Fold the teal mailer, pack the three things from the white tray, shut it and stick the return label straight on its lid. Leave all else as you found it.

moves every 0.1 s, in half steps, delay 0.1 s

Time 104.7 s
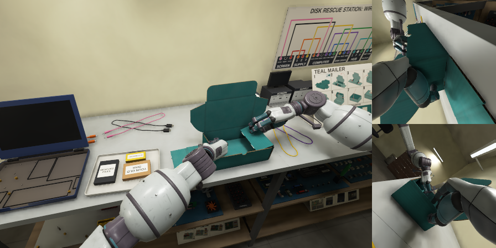C536 R576626411438577514425446462029t523532654i530586656m506577656e699621335 L521635400472542587405499470000t526457634i528439634m508442578e434619265

Ri500486497m500502498
Ri499485496m500507499
Ri499488496m499506501
hold
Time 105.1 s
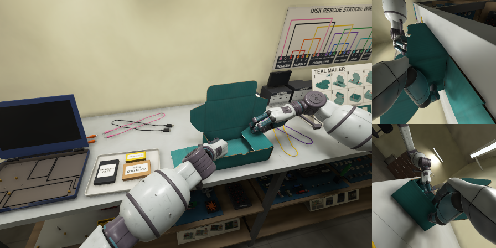C536 R576626411438577514425446462022t523533655i530575654m506577653e699621335 L521635400472542587405499470000t526457634i528439634m508442578e434619265

hold
R495506503502502492500e507482504
R491508502505506483500
R487508501509510475500
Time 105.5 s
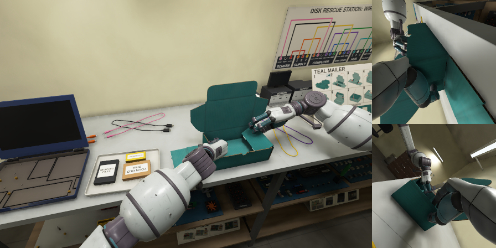C536 R576627411439578515424448462023t523533655i529573653m506580653e700620335 L521635400472542587405499470000t526457634i528439634m508442578e434619265

R486512498510512472500i501508502m500499501
R487514501510512470500i502515504
R487518501510512470500i502517504
R487520501510512470500i502514502
